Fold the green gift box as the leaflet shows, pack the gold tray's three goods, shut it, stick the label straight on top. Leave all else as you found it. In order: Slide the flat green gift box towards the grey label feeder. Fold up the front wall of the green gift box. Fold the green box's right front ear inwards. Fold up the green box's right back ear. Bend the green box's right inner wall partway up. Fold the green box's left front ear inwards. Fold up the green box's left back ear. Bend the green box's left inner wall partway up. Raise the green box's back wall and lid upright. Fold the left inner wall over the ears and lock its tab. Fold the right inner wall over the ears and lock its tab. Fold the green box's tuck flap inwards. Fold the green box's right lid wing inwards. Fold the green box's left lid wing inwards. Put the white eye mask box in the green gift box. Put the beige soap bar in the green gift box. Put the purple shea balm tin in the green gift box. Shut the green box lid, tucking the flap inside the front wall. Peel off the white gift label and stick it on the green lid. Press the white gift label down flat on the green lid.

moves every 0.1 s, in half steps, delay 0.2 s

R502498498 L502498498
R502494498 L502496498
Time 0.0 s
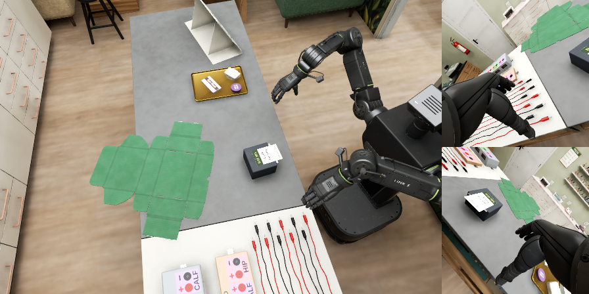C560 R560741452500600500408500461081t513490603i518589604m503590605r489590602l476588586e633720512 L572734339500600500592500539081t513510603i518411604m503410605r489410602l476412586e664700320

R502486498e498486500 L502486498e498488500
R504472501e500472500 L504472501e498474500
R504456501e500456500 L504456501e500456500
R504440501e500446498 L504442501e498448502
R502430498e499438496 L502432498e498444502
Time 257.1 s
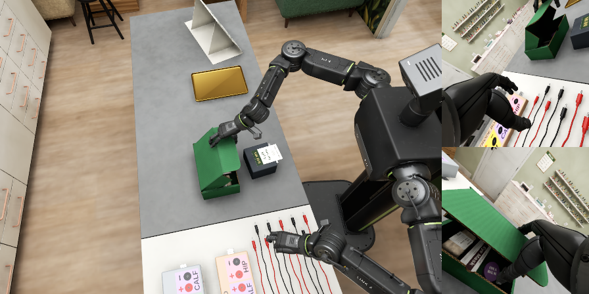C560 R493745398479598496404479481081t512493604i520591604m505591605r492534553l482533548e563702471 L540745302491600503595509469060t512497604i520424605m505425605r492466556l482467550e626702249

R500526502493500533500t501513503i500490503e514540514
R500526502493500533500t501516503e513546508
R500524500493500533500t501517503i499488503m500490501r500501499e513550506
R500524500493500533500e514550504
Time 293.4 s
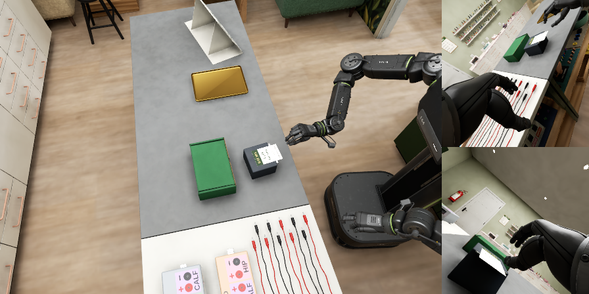C560 R561758404419553475449415485026t513520605i520558605m505559605r492534555l482533550e638734487 L603745317491600503594509468060t512497604i520424605m505425605r492466556l482467550e689702263

R459534488
R455514487
R459504490
R473500492
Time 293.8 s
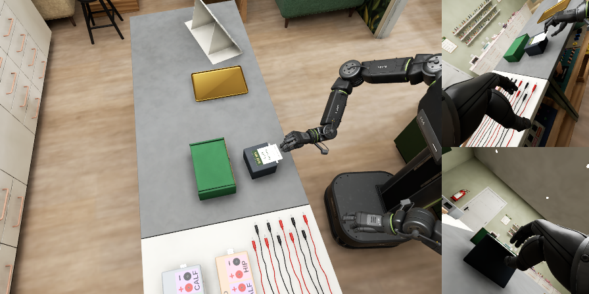C560 R556768403419553475450415484026t513520605i520558605m505559605r492534555l482533550e637739481 L603745317491600503594509468060t512497604i520424605m505425605r492466556l482467550e689702263

R486498498
hold
Rt500504500i500498500m500498500
Rt500506500i500496500m500496500
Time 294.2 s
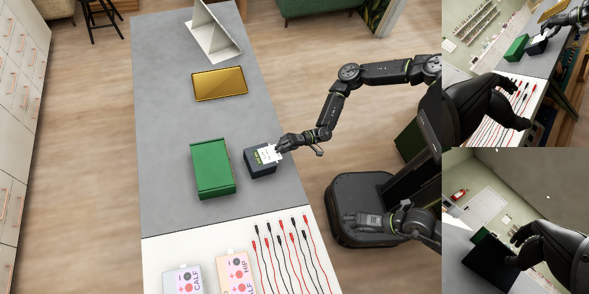C560 R551769401419553475450415484026t513520605i520558605m505559605r492534555l482533550e635740478 L603745317491600503594509468060t512497604i520424605m505425605r492466556l482467550e689702263

Rt500506500i500496500m500496500
Rt500505500i500496500m500496500
Rt500505500i500496500m500496500
Rt500505500i500496500m500496500
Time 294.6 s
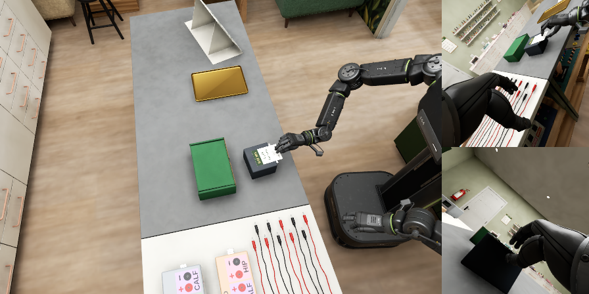C560 R551769401419553475450415484017t513526605i520555605m505555605r492534555l482533550e635740477 L603745317491600503594509468060t512497604i520424605m505425605r492466556l482467550e689702263

Rt500505500i500495500m500495500
Rt500505500i500495500m500495500
Rt500506500i500495500m500495500
Ri500495500m500495500
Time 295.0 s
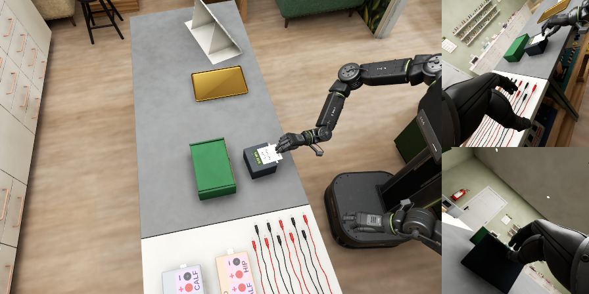C560 R551769401419553475450415484006t513531605i520549605m505550605r492534555l482533550e635740477 L603745317491600503594509468060t512497604i520424605m505425605r492466556l482467550e689702263

Ri500498500m500495500
Rt500507497i499497498m500498498
Rt501514495i498495498m500496497r500500498l500500498
Rt502518492i498493497m499494496l501500498
